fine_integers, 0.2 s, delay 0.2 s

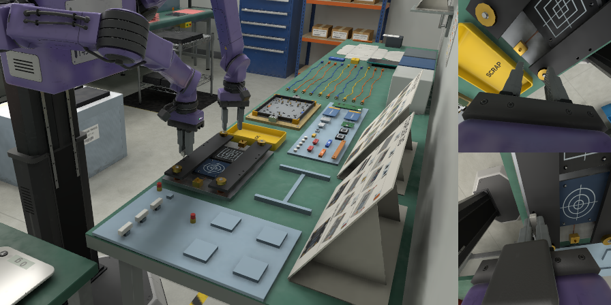R 318 115 67, 0 0 -100, 100 0 0, 11. L 370 323 81, 0 0 -100, -79 -61 0, 40. Base. Camera 895 -836 597, -38 82 -44, 90 43 4
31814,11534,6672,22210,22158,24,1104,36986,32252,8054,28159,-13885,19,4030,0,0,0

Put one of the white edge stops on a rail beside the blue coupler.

31791,11638,6021,22207,22157,19,29,36982,32242,8058,28160,-13883,18,4030,-1,0,0
